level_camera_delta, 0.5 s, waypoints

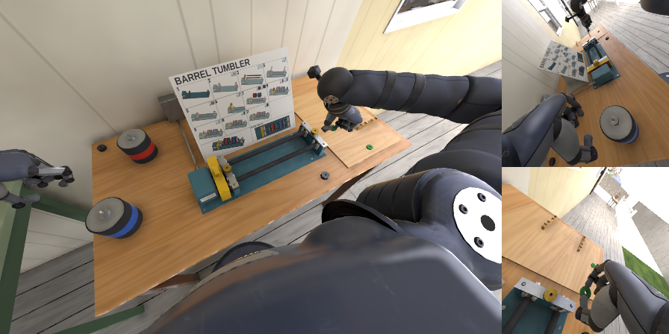R 278 419 407, -1 100 2, 93 0 36, 9, tips 18 30 106, 18 63 107, 6 45 63, -10 43 56, -22 42 51. L -434 345 146, 0 100 0, -76 0 -65, 21, tips 17 -22 106, 17 -73 107, 6 -43 74, -10 -40 66, -22 -39 59. Base. Camera 1386, 0 85 52, 100 0 0

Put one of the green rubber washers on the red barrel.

R311474479500435501491t501506498i501494497m500500500r500500500l500500500 L500500500500500500501t500501500i500499500m500500500r500500500l500500500 B500500500
